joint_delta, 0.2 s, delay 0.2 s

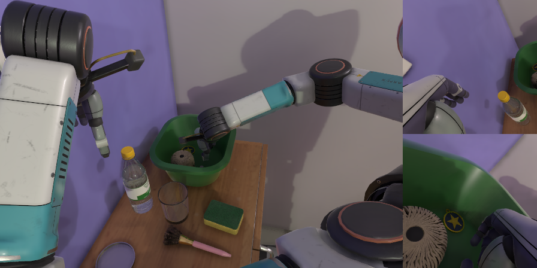R joints 89 2 -103 75 -130 81 -79, 605 88 34, 0 0 -100, 94 -33 0, 7, tips 17 29 104, 18 66 105, 6 36 87, -8 31 78, -18 32 70. L joints 71 78 -25 113 82 -98 28, 449 393 354, 0 0 -100, -100 0 0, 93, tips 15 10 122, 21 -103 119, 4 -105 123, -13 -106 119, -28 -102 98. Torso joints 352. Camera 16 415 633, 70 -38 -61, -51 -86 -5

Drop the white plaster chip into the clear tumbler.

R483489482530477490517501t500500500i500500501m500501500r500500500l501500500 L501496499497497499498500
